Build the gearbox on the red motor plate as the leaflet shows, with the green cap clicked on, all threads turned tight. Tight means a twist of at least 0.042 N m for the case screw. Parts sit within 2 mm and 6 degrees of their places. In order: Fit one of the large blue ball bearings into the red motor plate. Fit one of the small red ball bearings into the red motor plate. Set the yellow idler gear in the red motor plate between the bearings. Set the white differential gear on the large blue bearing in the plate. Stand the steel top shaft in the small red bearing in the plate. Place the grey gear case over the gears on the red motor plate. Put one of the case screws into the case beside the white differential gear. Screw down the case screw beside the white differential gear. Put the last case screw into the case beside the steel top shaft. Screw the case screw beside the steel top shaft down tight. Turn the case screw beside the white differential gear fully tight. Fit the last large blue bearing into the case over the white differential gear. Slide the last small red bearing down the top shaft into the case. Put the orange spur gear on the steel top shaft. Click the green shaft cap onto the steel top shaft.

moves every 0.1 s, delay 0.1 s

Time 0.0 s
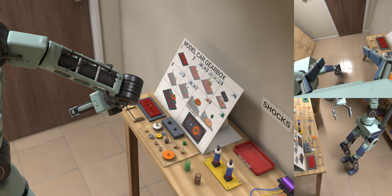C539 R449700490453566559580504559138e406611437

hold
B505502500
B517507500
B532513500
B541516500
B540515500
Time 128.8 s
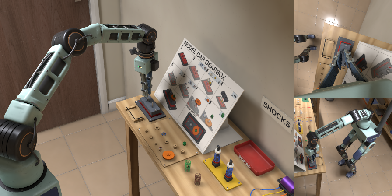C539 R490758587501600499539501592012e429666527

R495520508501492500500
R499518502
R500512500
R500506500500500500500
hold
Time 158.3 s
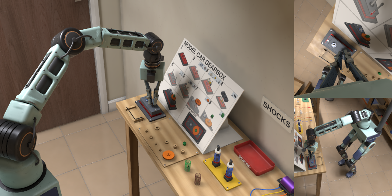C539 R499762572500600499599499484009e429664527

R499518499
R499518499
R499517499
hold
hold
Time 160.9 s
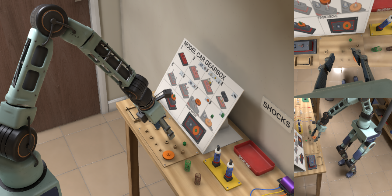C539 R510757516539590522556496418069e426626494

R505508468505512496500e508500494
R505513472505511496500
R505513481504508497500
R504512490502504498500
R502508497
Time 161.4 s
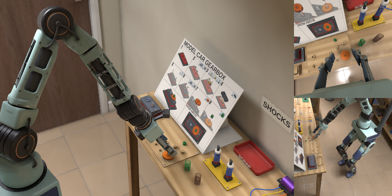C539 R512763503547585522542501409069e430630498

hold
hold
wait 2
R500504501500500500486
R500508500
R500511500
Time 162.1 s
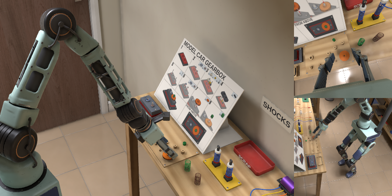C539 R512764503547585522542500409064e431632500

R500512500
R500511500
R500508500
hold
R499501500
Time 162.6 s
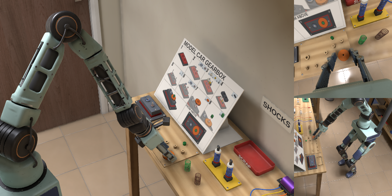C539 R512770503547585522542500409055e433637504

hold
R500500499499501500500
hold
R500500500500500500500
hold
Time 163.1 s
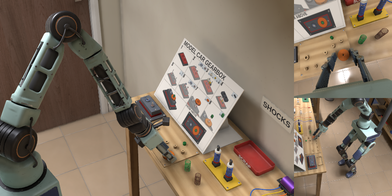C539 R512770503548585521541500409055e432636504

hold
R500500500500500500482
hold
hold
hold
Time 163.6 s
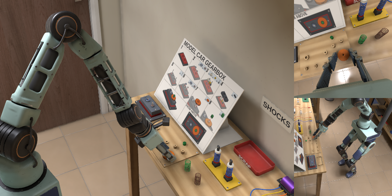C539 R512770503547585521541500409045e432637504

hold
hold
R500499500500500500492
R500495500
R500489501
R499480506500499500500
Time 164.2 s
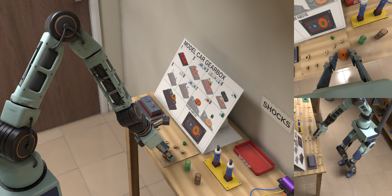C539 R512766504547585521541500409044e431634503

R497473514500497500500
R494478529500494500500
R491487544500492500500
R490493552500491500500
R489494553500490500500
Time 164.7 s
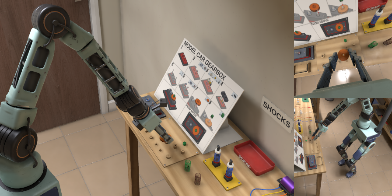C539 R508758522545585526551499414044e426626495

R490494551501490500500
R490494551501490500500e502501500
R489494552500490500500e501503504
R489494552500490500500
R490494552501490500500
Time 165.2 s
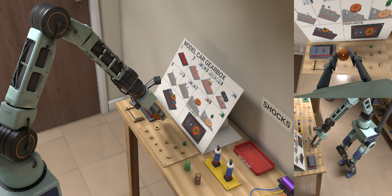C539 R502755553538585535568500427044e425628498

R489495552501491500500
R491499544500492500500
R493504536500493500500
R496509521
R498510508501499500500
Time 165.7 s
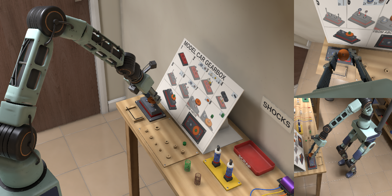C539 R498756571534586539576500435044e420635509

R499507501
hold
hold
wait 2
R500501500
R501504500
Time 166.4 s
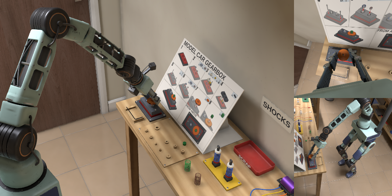C539 R498758571534585540576500435044e422636509

R501505500
R500505500
R500505499
R500506500
R500506500
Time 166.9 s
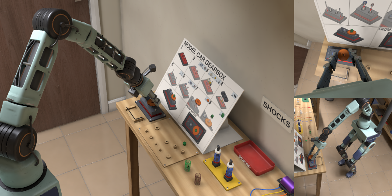C539 R498761571534585540576500435044e424637509

R500505500
R500505500
R500505500
R500504500
hold
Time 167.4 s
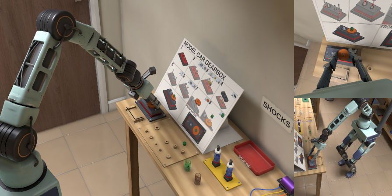C539 R498763571534585540576500435044e427637509

hold
R500501500500500500511
R500500500
hold
R500497500
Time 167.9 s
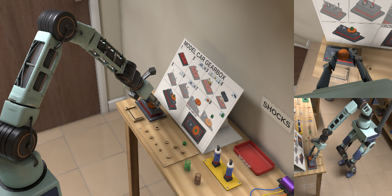C539 R498764571534585540576500435055e427637509

R500488500
R501478499
R505471492500502500500
R511473482500504500500
R518487469500506500500
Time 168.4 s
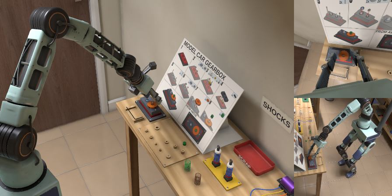C539 R499753569535585539575500433055e420633507

R525503459500508500500
R529510454500510499500
R528510454500510499500
R527509454500510499500e523499482
R527510453501510500500e522500483
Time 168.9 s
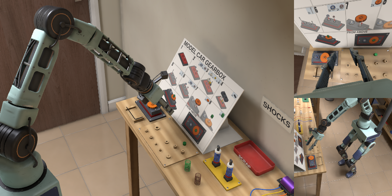C539 R513755546542585533563500422055e431630497

R527510454501510500500e521503487
R526511456500510499500
R523513462500508499500
R518516470500506500500
R511515483500504500500
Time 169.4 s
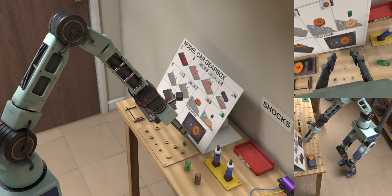C539 R527762523547584527549501413055e440634495

R504512494
R500507500
hold
hold
hold
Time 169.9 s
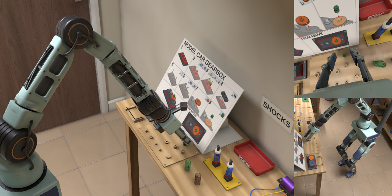C539 R528766520548584525546500411055e441637498

hold
R500503500500500500468
R500507500
R500509500
R500508500
R500508499
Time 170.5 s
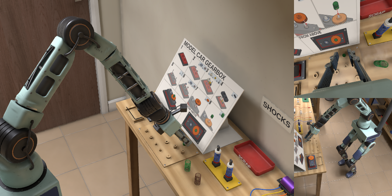C539 R528769520548584525546500411023e442640500

R500508499
R500505500
hold
hold
hold
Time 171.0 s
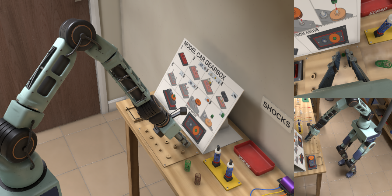C539 R528771520548584525546500411023e442641502

R500500500500500500477
hold
hold
hold
hold
hold
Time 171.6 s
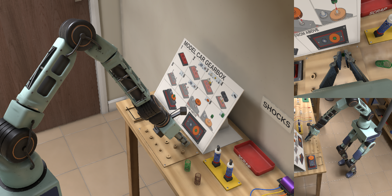C539 R528771520548584525546500411013e442641502

R500499500
R500496500
R499489501
R498479503
R492476513500497500500
R484480527500494500500
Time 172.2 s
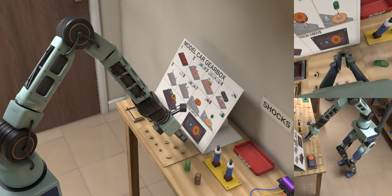C539 R528765521548584526547500412013e440635496

R478486538500492500500
R476490542500491500500
R476492541500491500500
R475492541500491500500
R475492541500491500500e488497505
